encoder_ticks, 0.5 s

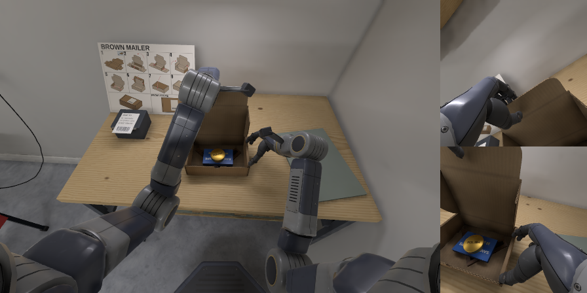R joints -30 18 38 104 17 -83 8, 509 -111 930, 1 50 -86, 100 -7 -3, 84, tips 15 -3 124, 24 96 126, 6 96 125, -10 40 66, -22 39 59. L joints -16 45 -14 94 -16 -84 24, 608 21 1105, 40 -1 -92, -92 2 -40, 22, tips 15 -28 125, 21 -64 126, 4 -66 125, -12 -66 122, -28 -69 109. Torso joints 619. Base. Head 0 52. Camera 109 0 1473, 61 0 -79, 0 -100 0
1709,2254,2476,3231,2237,1106,2137,84,15,-3,124,24,96,126,6,96,125,-10,40,66,-22,39,59,1863,2565,1886,3121,1862,1092,2319,22,15,-28,125,21,-64,126,4,-66,125,-12,-66,122,-28,-69,109,619,0,0,2048,2048,2639

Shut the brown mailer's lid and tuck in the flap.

1706,2239,2476,3201,2247,1144,2127,84,14,-2,124,23,96,125,6,97,125,-10,40,66,-22,39,59,1863,2567,1886,3115,1863,1095,2319,3,15,-37,125,21,-51,125,4,-56,125,-12,-57,122,-28,-59,109,619,0,0,2048,2047,2639
